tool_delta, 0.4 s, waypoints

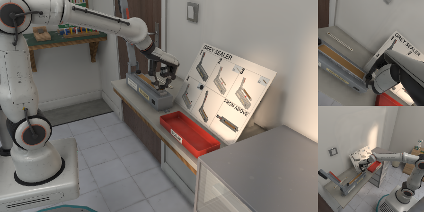R 13 480 1105, 0 100 2, 85 -1 53, 10, tips 21 45 176, 22 89 177, 10 64 89, -14 61 80, -31 60 72. Base. Camera 592, 0 47 88, 100 0 0

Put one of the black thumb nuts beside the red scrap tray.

R495497487500500500490t501506499i501494499m500500500r499500500l501500500 B500500500
